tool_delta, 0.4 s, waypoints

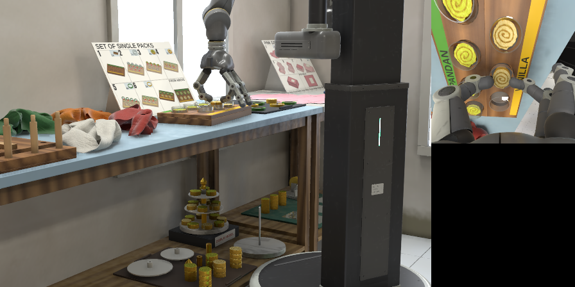R 4 214 2092, 0 100 0, 91 0 -41, 29, tips 0 -30 158, 30 105 171, 0 22 160, -30 105 171. Base. Camera 277, 0 17 99, 100 1 0

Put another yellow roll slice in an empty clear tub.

R500500501500500500485t500502500i500500500m500497498r500500500 B500500500
